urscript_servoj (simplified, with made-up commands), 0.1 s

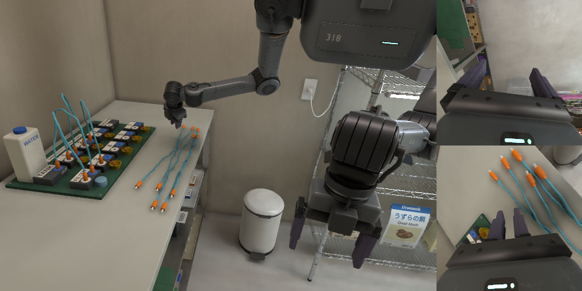R joints -36 -1 61 102 17 -87 -51, -98 -631 86, -48 -20 -86, 31 87 -38, 21. L joints 32 -14 -32 74 20 -110 15, 535 -30 226, 0 0 -100, 0 100 0, 94. Torso joints 616. Base. Camera 905 -124 590, -84 -25 -48, -32 95 6
right: servoj([-0.6216, -0.0241, 1.0636, 1.7820, 0.2944, -1.5250, -0.8815])
right: rq_move(197)
left: servoj([0.5652, -0.2387, -0.5597, 1.2945, 0.3524, -1.9133, 0.2602])
left: rq_move(0)
set_torso([0.616])
set_base([0.000, 0.000, 0.0000])

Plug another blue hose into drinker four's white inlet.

right: servoj([-0.7236, -0.0161, 1.0591, 1.7294, 0.2003, -1.5534, -0.9793])
